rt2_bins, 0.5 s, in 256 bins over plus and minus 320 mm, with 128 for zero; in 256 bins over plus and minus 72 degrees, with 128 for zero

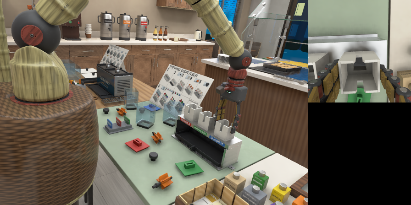R 635 -353 931, 0 0 -100, -17 -99 0, 63. Base. Camera -195 -728 1337, 67 65 -36, 72 -69 8

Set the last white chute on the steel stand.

0 128 128 128 128 128 128 108 128 128 128
